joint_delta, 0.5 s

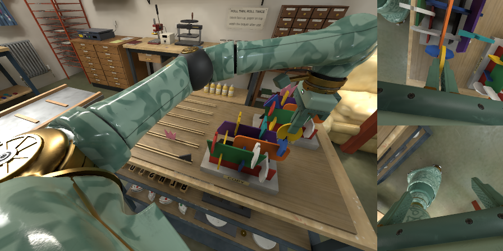R joints 151 63 -124 124 154 -112 91, 354 -290 293, 0 0 -100, 0 -100 0, 110. L joints 103 16 -81 73 139 -128 39, 539 76 249, 0 0 -100, 90 43 0, 5. Torso joints 356. Base. Head 46 41. Camera 118 60 521, 52 54 -66, 72 -69 0

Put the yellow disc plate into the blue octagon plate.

L484503501508480513495495 B500500500
